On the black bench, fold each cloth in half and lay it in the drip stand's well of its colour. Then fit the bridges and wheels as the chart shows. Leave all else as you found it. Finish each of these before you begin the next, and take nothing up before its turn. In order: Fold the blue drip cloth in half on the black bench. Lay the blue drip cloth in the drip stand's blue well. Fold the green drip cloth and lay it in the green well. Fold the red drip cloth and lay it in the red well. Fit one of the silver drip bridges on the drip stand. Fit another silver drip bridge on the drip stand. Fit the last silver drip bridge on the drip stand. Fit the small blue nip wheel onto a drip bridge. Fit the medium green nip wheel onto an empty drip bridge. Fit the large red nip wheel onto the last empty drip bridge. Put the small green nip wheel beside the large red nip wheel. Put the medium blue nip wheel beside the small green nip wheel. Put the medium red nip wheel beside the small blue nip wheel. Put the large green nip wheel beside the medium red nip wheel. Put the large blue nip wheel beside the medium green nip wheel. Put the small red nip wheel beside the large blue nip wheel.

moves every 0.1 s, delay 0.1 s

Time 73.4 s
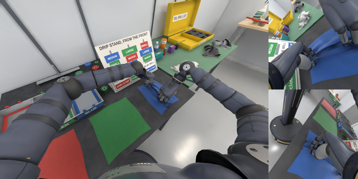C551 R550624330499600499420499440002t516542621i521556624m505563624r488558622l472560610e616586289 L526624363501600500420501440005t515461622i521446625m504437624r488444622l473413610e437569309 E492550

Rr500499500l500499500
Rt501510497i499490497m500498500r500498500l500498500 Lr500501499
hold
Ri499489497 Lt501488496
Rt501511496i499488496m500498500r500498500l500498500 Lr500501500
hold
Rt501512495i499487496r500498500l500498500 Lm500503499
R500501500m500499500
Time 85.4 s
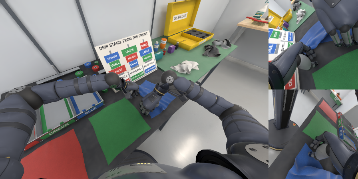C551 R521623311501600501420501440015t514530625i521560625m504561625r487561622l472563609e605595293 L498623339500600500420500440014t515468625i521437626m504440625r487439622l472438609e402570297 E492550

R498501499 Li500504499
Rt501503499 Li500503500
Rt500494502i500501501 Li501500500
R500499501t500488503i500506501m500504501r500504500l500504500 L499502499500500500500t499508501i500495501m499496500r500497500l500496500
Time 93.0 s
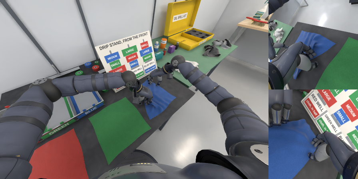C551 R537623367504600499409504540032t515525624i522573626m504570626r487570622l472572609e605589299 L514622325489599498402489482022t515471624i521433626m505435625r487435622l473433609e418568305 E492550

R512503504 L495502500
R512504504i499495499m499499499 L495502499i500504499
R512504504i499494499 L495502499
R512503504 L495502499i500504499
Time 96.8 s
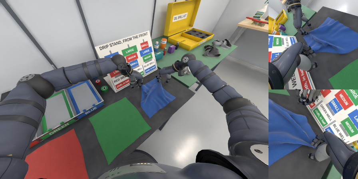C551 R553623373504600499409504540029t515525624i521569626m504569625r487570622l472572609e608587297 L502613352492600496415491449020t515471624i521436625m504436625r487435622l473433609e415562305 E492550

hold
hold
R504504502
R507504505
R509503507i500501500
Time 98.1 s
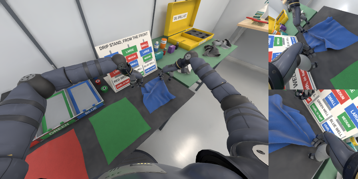C551 R559623379504600498409504540030t515525624i521570625m504569625r487570622l472572609e606585300 L502613352492600496415491449020t515471624i521436625m504436625r487435622l473433609e415562305 E492550

R509503508i499498500
R509503507m500501501
R508503507i500498500
R507503506
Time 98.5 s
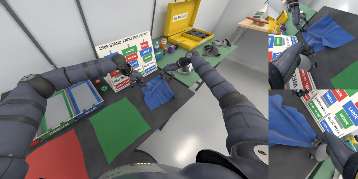C551 R562623382504600498409504540030t515525624i521570625m504570625r487570622l472572609e605584302 L502613352492600496415491449020t515471624i521436625m504436625r487435622l473433609e415562305 E492550

hold
hold
hold
Ri499498499
R502498501m499500500
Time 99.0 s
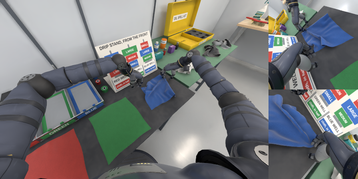C551 R563623383504600499409504540030t515525624i521569625m504570625r487570622l472572609e604584302 L502613352492600496415491449020t515471624i521436625m504436625r487435622l473433609e415562305 E492550

R502490501
R500480500i501500500
R499472499i501501501
R499475498500497500500i501502501m501500500 L499500500500501499500
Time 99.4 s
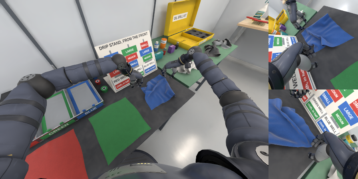C551 R563616383505600498409505541029t515525624i521568625m503570625r487570622l472572609e605581303 L502613351492600496415491449020t515471624i521436625m504436625r487435622l473433609e415562305 E492550

R498487497500493500500 L500500500500503499500
R495497493500490500500 L501501501500505500500
R492500486500488499500 L503501502500507500500
R489500478499487499500 L504501502500507500500
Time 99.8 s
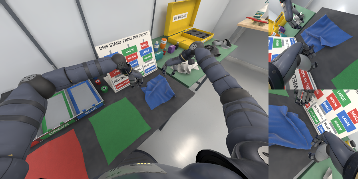C551 R561612379505600499404505527030t515525624i521569626m504570625r487570622l472572609e605580303 L503613352492600496411492455020t515471624i521436625m504436625r487435622l473433609e415563305 E492550

R486500473499487500500 L505500502500507500500
R482500469500487500500 L506500502500508499500
R480500465500487500500 L507500503500507499500
R479500462499487500500 L507501504500507500500
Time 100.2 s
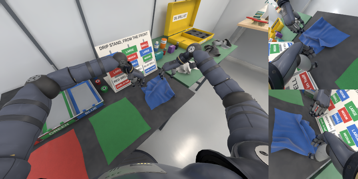C551 R554612366506600500400506508030t515525624i521569626m504570625r487570622l472572609e608583299 L506613353493600497407492465020t515471624i521436625m504436625r487435622l473433609e419564306 E492550

R478501460499487500500 L507501504500507500500
R478501459499487500500e508502490 L507501504500507500500
R478501459500487500500 L507500504500507499500
R478500460500487500500 L507500504500507499500
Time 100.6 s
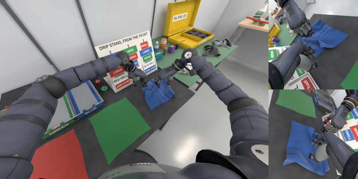C551 R544613349506600502401506488030t515525624i521569626m504570625r487570622l472572609e611584295 L509614355493600497403493476020t515471624i521436625m504436625r487435622l473433609e424566307 E492550

R479501462499487499500 L507501504500507500500
R480501465499487499500 L507502503500507500500
R482501468499487500500 L506502503501507500500
R485501473499487500500 L505502502500507499500
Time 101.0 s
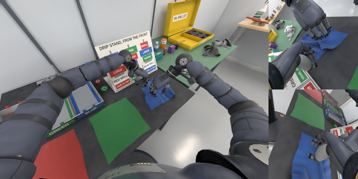C551 R536613333507600502405508468030t515525624i521569626m504570625r487570622l472572609e611586294 L512615357493600499401493486020t515471624i521436625m504436625r487435622l473433609e429567308 E492550

R488501478499487500500 L504502502500507499500
R491502484500488500500 L502502502500507500500
R495503491500489500500 L501503501500506500500
R498509496499492500500 L501508500500504500500
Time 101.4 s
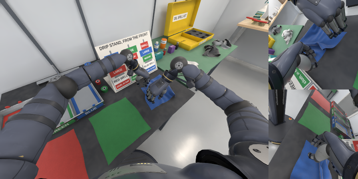C551 R532614326507600504413508452030t515525624i521569626m504570625r487570622l472572609e608588295 L513616357493600499400493497020t515471624i521436625m504436625r487435622l473433609e432568308 E492550

R499519498 L500515500
R500522499 L500517500
R500518500 L500514500
R500512500 L500508500
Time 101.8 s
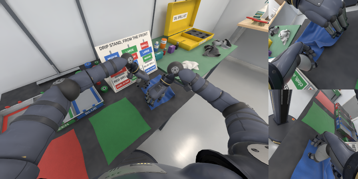C551 R532622325507600503414507449030t515525624i521569626m504570625r487570622l472572609e608591294 L513622357493600499400493498020t515471624i521436625m504436625r487435622l473433609e434571308 E492550

hold
L500501500
hold
Rm499500500 L500500500
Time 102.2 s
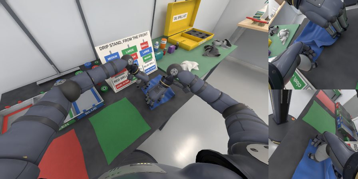C551 R532623325506600503414507449030t515525624i521569625m504570625r487570622l472572609e608591293 L513623358493600499400493498020t515471624i521436625m504436625r487435622l473433609e434572308 E492550

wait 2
L500501500
R501502501
Ri499500500
Ri499500500 L500501500
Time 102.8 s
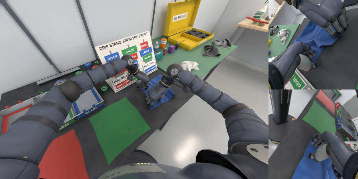C551 R532623325506600503414507449030t515525624i521569625m503570625r487570622l472572609e608591294 L513623358493600499400493498020t515471624i521436625m504436625r487435622l473433609e434572308 E492550

Rm501500500
R500502501
L499501500
Lm501499500
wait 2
R500502500 L498502500i500499501
R499502497 L494502499
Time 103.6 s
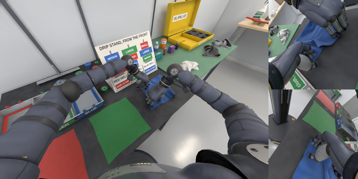C551 R532623325506600503414507449030t515525624i521569625m504569625r487570622l472572609e608591294 L513623358494600499400494498020t515471624i521436625m504436625r487435622l473433609e433572308 E492550

R498503495i500501500 L490502498
R498502494 L488502497i500502500
R498502493m499501501 L488502496i500505499
R497502493i501504501 L488502497
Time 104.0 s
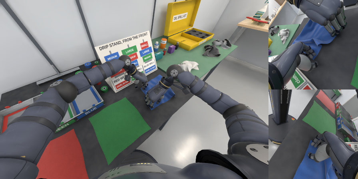C551 R531624323506600503414507449027t515525624i520566624m504567625r487570622l472572609e608592293 L509623356494600499400494498022t515471624i521431627m505435625r487435622l473433609e429573307 E492550

R497502493i501505501m499502501 L488502497i500506498
R497502492i501506501m500504501 L488501498i500506498
R497502492i501507502m500505502 L489501497
R497503492i502508502 L489501497
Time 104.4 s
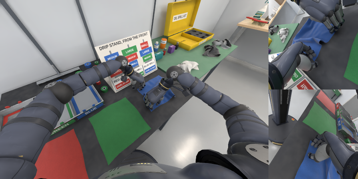C551 R530624321506600503414507449027t515525624i521566624m504567624r487570622l472572609e609592292 L504623355494600499400494498020t515471624i521437625m505435625r487435622l473433609e424573306 E492550

R497503492m500505502 L489501497
R497503491i502509502 L489501498i500499500m499501500
R497503491i501509502m501506502 L489502497i500498501
R497503492i501510502 L489502497i500497501
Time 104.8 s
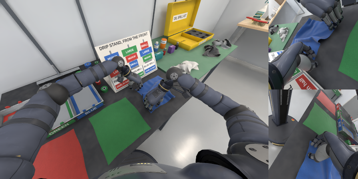C551 R529623319506600503414507449027t515525624i521566625m504567625r487570622l472572609e609592292 L501623354494600499400494498020t515471624i521438624m504434625r487435622l473433609e421573305 E492550

R497503492m501506502 L489502497m500502500
R497503491i501510501 L489502497m500502500
R497503491i501510501m500506501 L488503497
R497503492i501510501 L488503497i500504499
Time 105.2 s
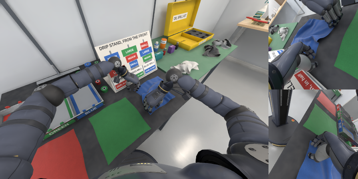C551 R528623316506600503414507449029t515525624i521569625m504569625r487570622l472572609e609593291 L496623353494600499400494498022t515471624i521432626m504436625r487435622l473433609e416574303 E492550

R497503492 L488502497i500505499m500499500
R497503492 L487502497i501506499
R497503492 L488502497i501506499
R497502491i500509502m500504502 L488502497i500506499
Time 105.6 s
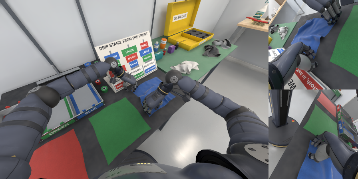C551 R527623313506600503414507449030t515525624i521569625m504570625r487570622l472572609e609593291 L491623352494600499400494498021t515471624i521435626m504435625r487435622l473433609e412574301 E492550

R497502491 L489502497i500505499
R497503492i500508501 L489502497
R497503493i501507501m499502501 L491501498
L495501499m501501500
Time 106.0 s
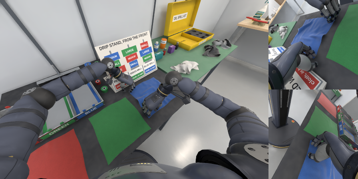C551 R526623311506600503414507449031t515525624i520571626m504570626r487570622l472572609e609593290 L487623351494600499400494498019t515471624i521439625m503434625r487435622l473433609e409575300 E492550

Li500498500
Ri501506501m500503501 Li500497501
hold
R499501498t500492500i502514499m500511500r500508500l500507500 L499499499t500508500i500490500m500493500r500492500l500492500
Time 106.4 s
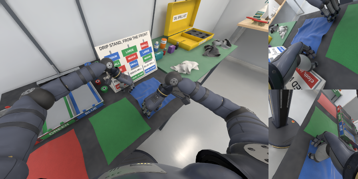C551 R526623311506600503414507449030t515525624i521570626m504570626r487570622l472572609e609593290 L487623351494600499400494498020t515471624i521437625m504435625r487435622l473433609e409575299 E492550

R500496498t500484500i502525498m500521499r500515500l500516500 L500494499t500516500i499481500m500483500r500486500l500485500
R500489498t500477500i502535496m501530498r500522500l500522498 L501487499t500523500i499472499m500477500r500479500l499480500
R500483499t500482500i500520498m501520499r500517499 L503481499t500523500i500477500m500478500r501483501l500482499
R500484500i499502500m500506500 L504483500501499500500i500487500m500486500r500485500
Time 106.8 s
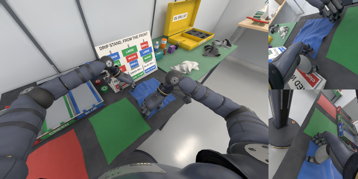C551 R526619310507600503414507449081t515504624i523602623m504597625r487590622l472593608e609592292 L487618350493600499400493498065t515492625i521411625m504413625r487415622l472412609e408572300 E492550

R500491501i498492502m500497501 L505491500501497499500r500491499
R501497502500499501500i499492502m500495501r500501500 L506497500500494499500l500496499
R502499503m500497500 L507499501500492499500
R504500504499500501500 L509500503500491499500
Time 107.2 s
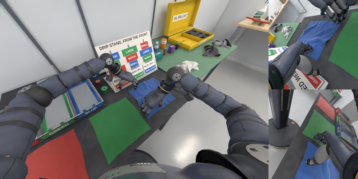C551 R526617311506600503415507448079t515500624i521594625m504594626r487594621l472595607e609591292 L490616350495600499401495490079t515500624i521407625m504407625r487407622l473407608e409572300 E492550

R505500505499499501500 L512500504500491499500
R506500507 L513501504501491499500
R506500509500499501500 L515500505501490499500
R507500510 L516500506500490499500
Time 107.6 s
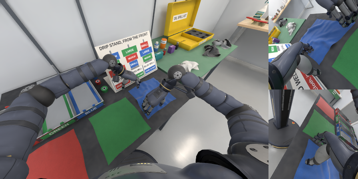C551 R529616314504600502415505447078t515500624i521594625m504593625r487594621l472595607e610590292 L496616352496600499403496476079t515500624i521407625m504406625r487406621l473407608e411572301 E492550

R508500510499500501500 L518500508501491499500e511496506
R510500512499499501500 L520500508501491499500
R511501514500499501500 L521500509501491499500
R511501515500499501500 L522500510501491499500
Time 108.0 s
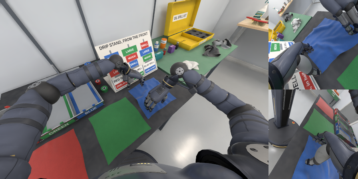C551 R533616319503600501416503446078t515500624i521594625m504593625r487594621l472595607e611589291 L504616356498600500407498462079t515500624i521407625m504406625r487406621l473407608e417570304 E492550

R512501515499499501500 L523501510500491499500
R512500515 L524501511500491499500
R512500515500500501500 L523501511501492499500
R510500513500500501500 L519500509501493499500
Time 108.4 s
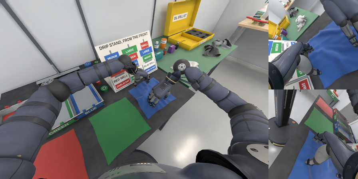C551 R538616326501600500416501445078t515500624i521594625m504593625r487594621l472595607e612588292 L515616361499600499413499450079t515500624i521407625m504406625r487406621l473407608e427570307 E492550

R507500509 L514500506501495499500
R504500505 L508500504
L503500502500499500500
R500500501
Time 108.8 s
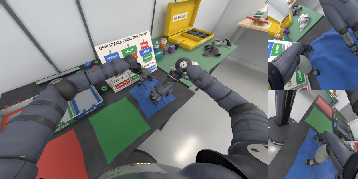C551 R540616328500600500416500445078t515500624i521594625m504593625r487594621l472595607e612588292 L519616363500600500416500446079t515500624i521407625m504406625r487406621l473407608e431570308 E492550

hold
hold
R500502499 L500502500
R499505499 L500505500
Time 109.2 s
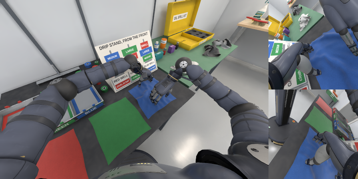C551 R540617329500600500416501445078t515500624i521594625m504593625r487594621l472595607e612588292 L519617363500600500416500446079t515500624i521407625m504406625r487406621l473407608e431570308 E492550

R499508499 L500508499501500499500
R499510499 L500510500
R499510498 L500511500e500502499
R499509498499500501500 L501509500
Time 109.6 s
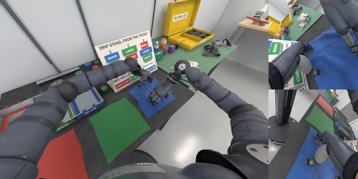C551 R540621328501600500416501446078t515500624i521594625m504593625r487594621l472595607e612589291 L519621363501600501416501446079t515500624i521407625m504406625r487406621l473407608e431572307 E492550

R499506499 L500506500
R499505499 L500505500
hold
hold
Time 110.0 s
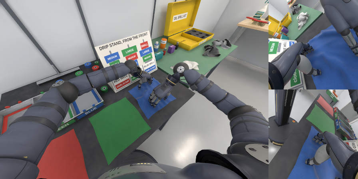C551 R539623328500600499416499445078t515500624i521594625m504593625r487594621l472595607e612590290 L519623363501600501416501446079t515500624i521407625m504406625r487406621l473407608e431573307 E492550

hold
R500500500 L500501500
R500501500 L500502500
R500502500 L500503500
R500503500 L500504500
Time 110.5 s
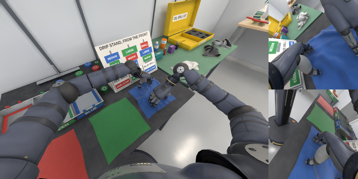C551 R539624328500600499416499445078t515500624i521594625m504593625r487594621l472595607e612590290 L519624363501600501416501446079t515500624i521407625m504407625r487406621l473407608e431573307 E492550

R500503500 Lt500499500
L500505499
R501503501
Rm500501501
R500504501
Lt501498500
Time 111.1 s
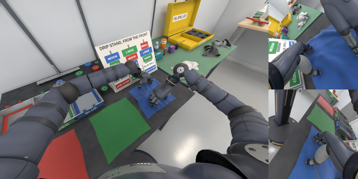C551 R539624328499600499416499445078t515500624i521594625m504593625r487594621l472595607e612591290 L519624363501600501416501446079t515500624i521407625m504406625r487406621l473407608e432574307 E492550

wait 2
R502504501t500506500i500495500m500495501r500494500l501489502 L501505501t501493500i500505500m500505500r500505500l500505501
R503504502 L502505502
R504504503500500499500m500495500 L503504502i500505500m500505500r500505500l500506501
R504504503t500506500i500495500m500499500r500495500l500494500 L503504502t500498500i500505500m500505500r500505500
R504504503t500506500i500495500m500499500r500495500l500495500 L503504502i500505500m500505500r500505500l499499499
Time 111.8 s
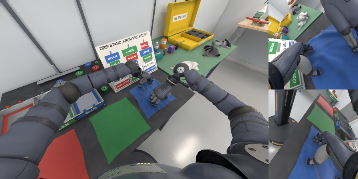C550 R540624329499600500416499445073t515503624i521589625m504594625r487588621l473584609e612590290 L520624364501600501416501446073t515498624i521411625m504410625r487412621l473416611e433574308 E492550

R504504503t500506500r500495500l500495500 L503504502t500499501i500505500m500505501r500505500l499497498
R505504503t500506500i500495500m500499500r500495500l500495500 L503504502i500505500m500505500r500505500l499497498
R505504503t500506500i500495500m500499500r500495500l500495500 L503505502i500505500m500505500r500505500l499497498
R504504503t500506500r500495500l500495500 L503505502t500498500i500505500m500505500r500505500l499493498
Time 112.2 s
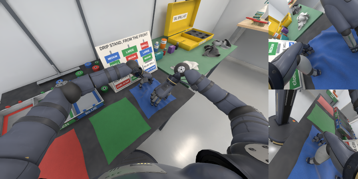C550 R541624329499600500416499445068t515509624i521585625m504597625r487582621l473577609e612590290 L521624365501600501416501446071t515501624i521416625m504415625r487418621l473418611e435574308 E492550

R504504503t500505500i500495500r500495500l500495500 L503505502t500498500i500505500m500505500r500505500l499492498
R504504503t500505501r500495500l500495500 L503505502i500505500m500505500r500505500
R504504503t500505501r500495500l500495500 L503505502i500505500m500505500r500505500
R504504503t500504500i500495500r500495500l500495500 L502505502i501505500m500504500r500505500
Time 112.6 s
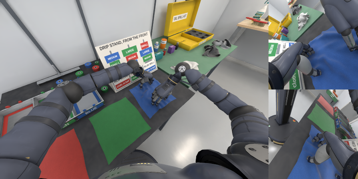C550 R542624330500600500416500445062t515513624i521584625m504597625r487576621l473571609e613590290 L523624365501600501416502446066t515502624i520422625m504420625r488424621l473411609e436574308 E492550

R504504503t500504500i500495500r500495500l500495500 L502505502i501504500m500504500r500505500
R504504503t500504500i500495500r500495500l500495500 L503505502i500504500m500504500r500505500
R505504503r500495500l500495500 L503505502i500504500m500504500r500505500
R505504503t500503500i500495500r500495500l500495500 L503505502i500504500m500504500r500505500
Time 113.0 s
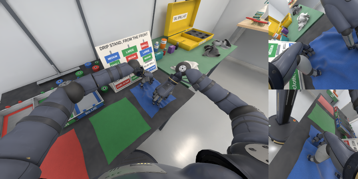C550 R544624331500600500416500445055t515519624i521582625m504596625r487569621l472565609e613589290 L524624366501600501416502446061t515502624i521427625m504425625r488430621l472410609e438574308 E492550

R504504503t500503500i500495500r500495500l500495500 L503504502i500504500m500504500r500505500
R504504503t500503500r500495500l500495500 L503504502m500504501r500505500
R504503503r500495500l500495500 L503504502i500503501m500504501r500505500
R504503503t500502501i500499500r500495500l500495500 L503503502i500503501m500504501r500505500
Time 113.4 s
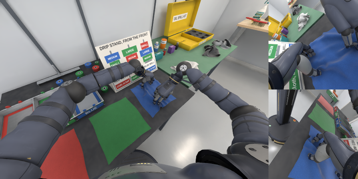C551 R545624331500600500416500445050t515523624i521581626m504596625r487563621l472559609e613589290 L525624367501600501416501446056t515501624i521432625m504430625r488436622l472410609e439573308 E492550

R504502504t500502501r500495500l500495500 L503503502i500503500m500505500r500505500
R505502504t500502501r500495500l500495500 L503503502i500504500m500505500r500505500
R504502503t500503500r500495500l500495500 L503503502i500504500m500505500r500505500e503495501
R504502502t500502500r500495500l500495500 L502502502m500504500r500505500e502492502
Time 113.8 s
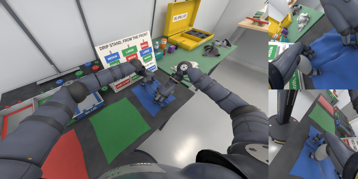C551 R546624332500600500416500445044t515530624i521581626m504596625r487558622l472553609e613589290 L526624368501600501416501446049t515501624i521438625m504436625r488442622l472410609e441572308 E492550

R504502502t500502500r500495500 L502502502i500503500m500505500r500505500e502494501
Ri500500499r500495500 Li500503500m500505500r500505500e501497500
Rt500501501r500495500l501500500 Li500503500m500504500r500505500
Rr500495500 Li500503500m500505500r500505500
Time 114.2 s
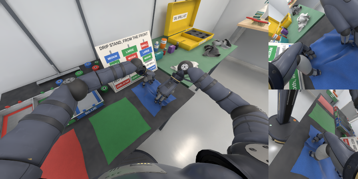C551 R547624333500600500416499445040t515534624i521582625m504596625r487552622l472549609e613589290 L527624368501600501416501446044t515500624i521442625m504441625r488448622l472410609e441570309 E492550

Rt500501501 Li500503501m500505500r500505500
Rt500502500 Li500503501m500505500r500503500
Rt500503500 Li500504500m500500499
Rt500503500 Li500507499
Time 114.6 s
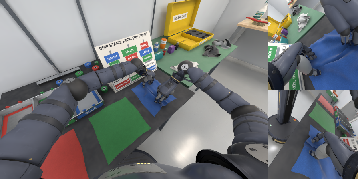C551 R547624333500600500416500446038t515535624i521582625m504596625r487547622l473549609e613588290 L527623368501600501416502446041t515500624i521445626m504445626r488453622l472410609e441570309 E492550

R500502500t500503500 Lm500498500
Rt500504500i500501501 Lt500493501i500504499m500501500r500498500
Rt500505500 Lt501484501i500507497m500504499
Lt501476500i499510495m501507498r500499500
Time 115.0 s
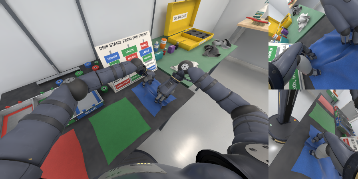C551 R547623333500600500416500446037t515537625i521582625m504596625r487547622l473549609e613588290 L527623368501600501416502446037t515498624i521447626m504444625r488452622l472410609e441570309 E492550

Rt500502499i500499500m500499500r500505501l498504501 Lt501476498i499511495m501507498l500501500
Rt501510496i500494499m500496500r500533500l497526502 Lt501476497i499510497m501508498r500502500
Rt502518493i500490499m500493500r500534500l500534500 Lt501479496i500508498m500510499
Rt502524490i500488499m500492500 Lt501485496l500501500
